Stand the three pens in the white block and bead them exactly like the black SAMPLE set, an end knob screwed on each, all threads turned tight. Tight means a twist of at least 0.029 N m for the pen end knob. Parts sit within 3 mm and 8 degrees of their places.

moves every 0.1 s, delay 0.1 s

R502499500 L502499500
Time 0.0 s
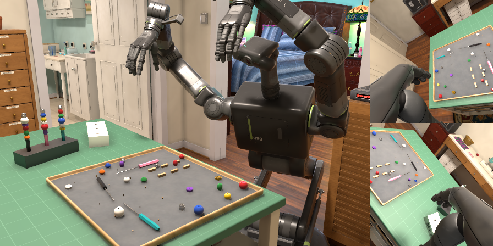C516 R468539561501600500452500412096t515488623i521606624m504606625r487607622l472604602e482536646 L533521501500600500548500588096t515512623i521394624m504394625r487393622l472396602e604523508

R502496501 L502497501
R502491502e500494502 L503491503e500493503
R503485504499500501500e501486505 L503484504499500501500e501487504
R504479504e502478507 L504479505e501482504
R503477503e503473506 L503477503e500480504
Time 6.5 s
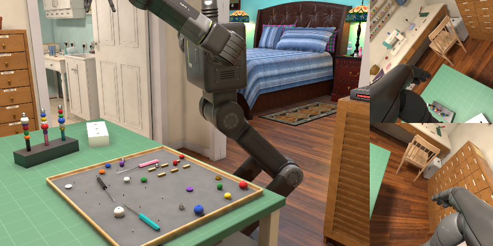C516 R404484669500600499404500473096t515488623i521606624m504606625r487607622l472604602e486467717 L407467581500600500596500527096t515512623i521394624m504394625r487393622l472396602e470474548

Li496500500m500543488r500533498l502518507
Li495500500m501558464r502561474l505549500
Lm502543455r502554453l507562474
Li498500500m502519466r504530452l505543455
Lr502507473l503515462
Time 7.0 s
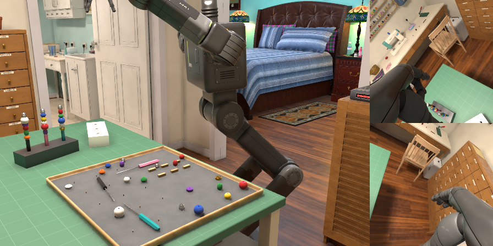C516 R404484669500600499404500473096t515488623i521606624m504606625r487607622l472604602e486467717 L407467581500600500596500527072t515512623i516396624m506454582r490459579l478461580e470474548

Lm500502493r500501492l501500480
Lm500501495r500500495
L499501497501500500500t500495501i500505501l501500496
L494504492503501499500t500490501i500510501e500501493
L487509484505502499500t500488501i500512501l500500499e499502485
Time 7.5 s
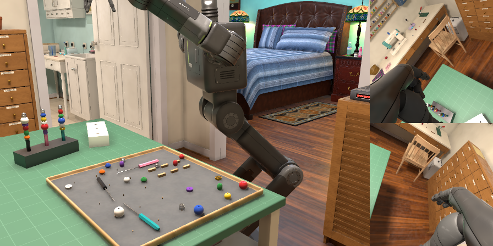C516 R404484669500600499404500473096t515488623i521606624m504606625r487607622l472604602e486467717 L406468580501600502596499527063t515507624i516400625m506457574r490460567l479461560e470474547

L480514477508503498500t500489499i500513495r500500499e498506479
L475521471511503498500t500489494i500513488e495511474
L473526466513503498500t500488486i501513483e493518470
L474532463513503498500t501489484i501510488e491525468
L476534462513502499500t501491488i501510494
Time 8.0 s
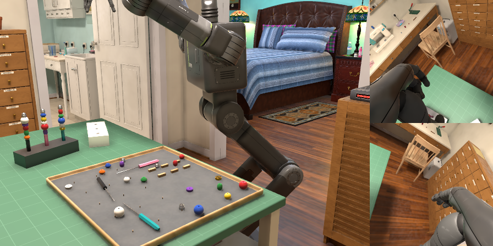C516 R404484668500600499404500473096t515488623i521606624m504606625r487607622l472604602e486467718 L393480565505598521597491521032t516487612i516423609m506457574r490460566l479461559e468482532

L479536462512500499500t501488494i501510499
L483537462511499499500t500490498i500505500
L486538462510499500500t500496500i500505500
L489538463510498501500
L492540462509497501500t500501500
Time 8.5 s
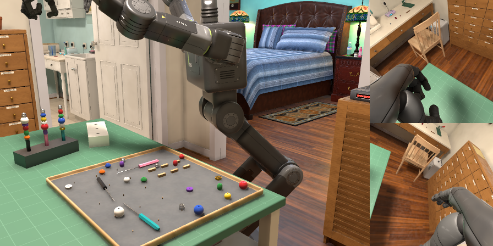C516 R404484669500600499404500473096t515488623i521606624m504606625r487607622l472604602e486467718 L384500546505592540597487519017t517477607i517433608m506457574r490460566l479461559e467500515

L496541461508497500500t500498500
L499541461507496500500t501497500
L501541462507496501500t500499499i500501499
L504540463506496501500t501496498i501505498m500500499r500499498l500500499
L507541463505495501500t500500499i500501500m500499500r500499500l500500501
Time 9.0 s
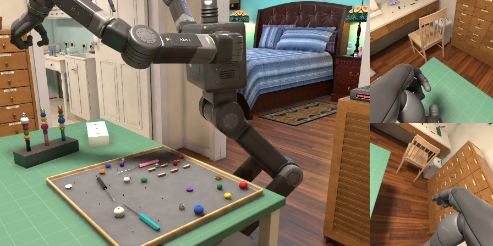C516 R404484668500600499404500473096t515488623i521606624m504606625r487607622l472604602e486467718 L383522526501586551596485524013t517474606i518435607m506457574r490460566l479461559e473519501

L509540463504495501500t500496499i500503499m500500499r500500499l500500499
L512541463504495501500t500500501i499497501m500500501r500500501l500500501
L514540463503494501500
L517539464502494501500
L519537465501495501500
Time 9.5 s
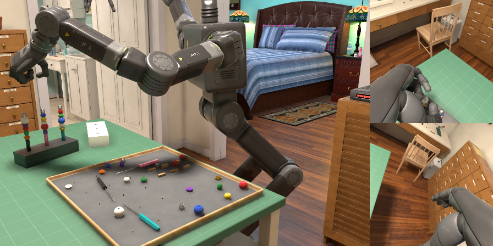C516 R404484668500600499404500473096t515488623i521606624m504606625r487607622l472604602e486467718 L390544507493582556593485533012t517473606i517433608m506457574r490460566l478461560e487536489

L521537466500495500500
L523536466500494500500
L525536466499494501500e536515482
L527534467498495501500
L529533467497495500500
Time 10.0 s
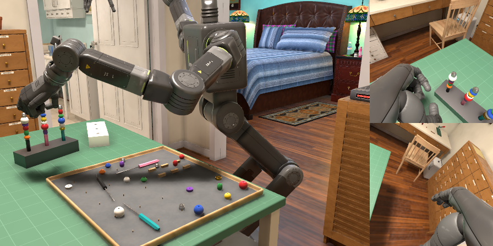C516 R404484668500600499404500473096t515488623i521606624m504606625r487607622l472604602e486467718 L400562491487583554590487541013t517473606i517433608m506457574r490460566l478461560e501544482

L531532468497495500500
L533531469496496500500
L534529469495497500500
L535528470494497500500
L537526471493497500500
